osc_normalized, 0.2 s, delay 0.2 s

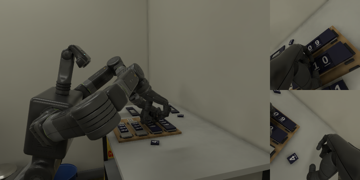R 487 -151 119, 0 -1 -100, 98 20 0, 27, tips 16 17 107, 16 75 108, 7 44 74, -10 41 66, -21 39 59. L 492 62 22, 1 1 -100, -98 -20 -2, 14, tips 16 -27 104, 17 -68 105, 6 -43 73, -10 -40 65, -21 -39 59. Base. Camera 330 -958 404, 8 98 -19, 100 -9 -3

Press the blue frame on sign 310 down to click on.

[0.011, -0.001, -0.006, 0.000, 0.000, 0.000, 0.43, 0.000, 0.000, 0.000, 0.000, 0.000, 0.000, 0.000, 0.000, 0.000, 0.000, 0.000, 0.000, 0.000, 0.000, 0.000, 0.005, 0.000, 0.081, 0.000, 0.000, 0.000, 0.43, -0.013, 0.078, 0.038, -0.012, -0.078, 0.038, 0.000, 0.000, 0.018, 0.000, 0.000, 0.010, 0.000, 0.000, 0.008, 0.000, 0.000, 0.000]
